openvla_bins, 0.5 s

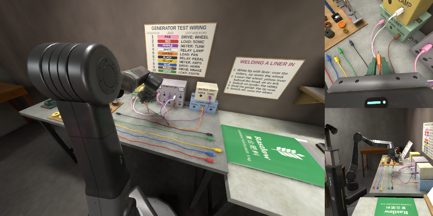R -127 -46 736, -39 38 84, 78 -35 52, 15. Base. Head -42 34. Camera 500, 0 -82 -57

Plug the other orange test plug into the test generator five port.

206 113 116 128 185 168 0 128 128 128 128 128
